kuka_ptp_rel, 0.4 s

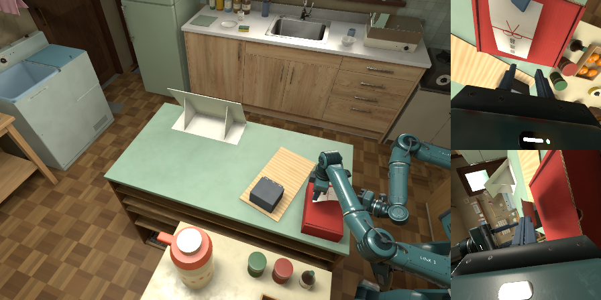R joints 91 -3 -105 105 -157 105 22, 481 71 1013, 94 -7 -35, -35 2 -94, 0. L joints 95 21 -84 65 -89 100 -116, 570 132 1028, -1 2 -100, -33 94 2, 39. Torso joints 388. Base. Camera 508 828 1945, 41 -54 -74, -80 -60 -1

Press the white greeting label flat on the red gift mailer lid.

R: PTP_REL {A1 1.06, A2 -1.51, A3 -4.83, A4 -0.68, A5 1.41, A6 -1.63, A7 5.02}
R: GRIP(0.0)
L: PTP_REL {A1 -0.62, A2 -0.58, A3 -0.22, A4 0.23, A5 -0.27, A6 -0.67, A7 0.76}
SET_torso({t1 1.1})
